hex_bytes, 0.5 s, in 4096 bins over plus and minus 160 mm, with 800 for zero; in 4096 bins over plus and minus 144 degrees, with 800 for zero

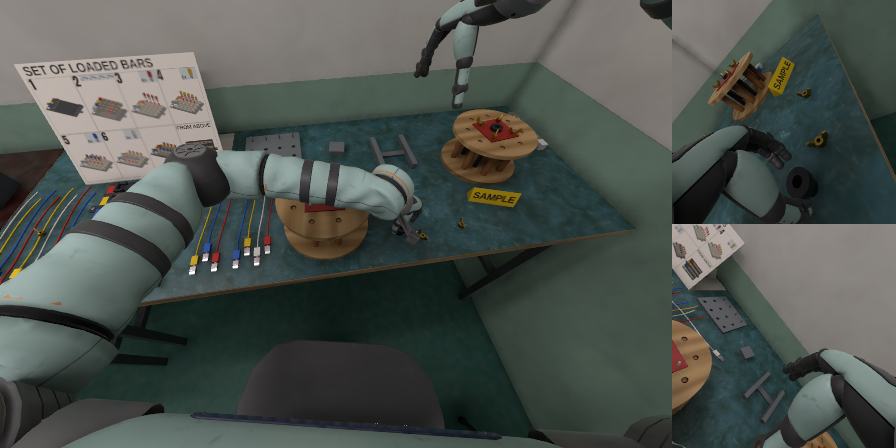R 153 166 361, 0 100 0, -29 0 96, 81, tips 13 -11 103, 20 89 104, 6 90 105. L 160 456 302, 0 100 0, -75 0 -66, 46, tips 13 -10 105, 20 -69 105, 5 -69 105. Base. Head 3 49. Camera 497, -1 83 55, 100 1 0

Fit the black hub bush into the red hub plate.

8017FA7FE8008008000008008008008008008008008008007FE8038758008008006C3800800800800800800800800800800800800800800
